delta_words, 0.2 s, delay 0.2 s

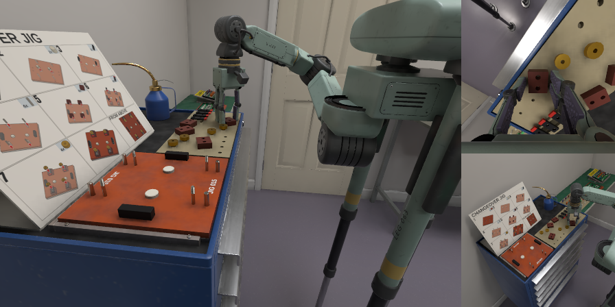R -2 223 746, 0 100 0, -84 0 -54, 45. Base. Camera 260, 1 43 90, 100 -3 0

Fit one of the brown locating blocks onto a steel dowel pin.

R down 2 tipaway 0 close 19 B500500500
